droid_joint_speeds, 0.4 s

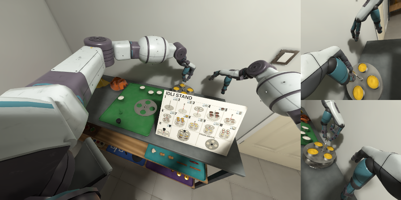R joints 96 11 -68 50 90 -50 -30, 960 104 194, 11 18 -98, 52 83 21, 119, tips 21 -14 152, 30 130 154, 6 130 154. L joints 111 52 -98 82 83 -47 14, 872 314 199, 0 0 -100, -94 35 0, 4, tips 22 -41 153, 24 -74 155, 8 -56 79. Torso joints 504. Base. Head 42 43. Camera 160 56 628, 54 49 -69, 67 -74 0

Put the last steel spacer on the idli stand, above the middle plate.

[-0.01, -0.01, 0.00, -0.01, 0.00, 0.00, -0.01, 0.00, 0.000, 0.000, 0.000, 0.000, 0.000, 0.000, 0.000, 0.000, 0.000, -0.03, -0.02, -0.04, -0.02, 0.00, 0.06, 0.00, 1.00, 0.000, 0.000, 0.000, 0.000, 0.000, 0.000, 0.000, 0.000, 0.000, 0.003, 0.000, 0.000, 0.000, 0.00, 0.00]
